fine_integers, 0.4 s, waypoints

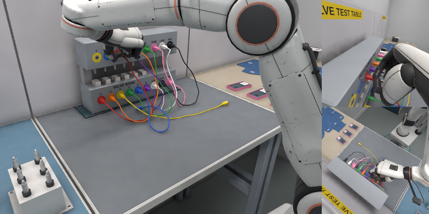R 747 139 1064, 56 -17 -81, 12 -95 28, 0, tips 20 59 154, 27 72 155, 9 63 93, -14 59 83, -31 58 75. Base. Camera -83 460 1312, 77 -45 -45, -50 -87 1
74672,13887,106398,27698,2916,8319,0,2029,5916,15364,2692,7248,15516,938,6296,9331,-1413,5937,8310,-3069,5773,7547,0,0,0

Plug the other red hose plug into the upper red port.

74701,13800,106119,27725,2921,8254,0,2729,7616,14464,2992,5742,14616,938,6296,9230,-1420,5998,8235,-2999,5869,7410,-39,-18,-4
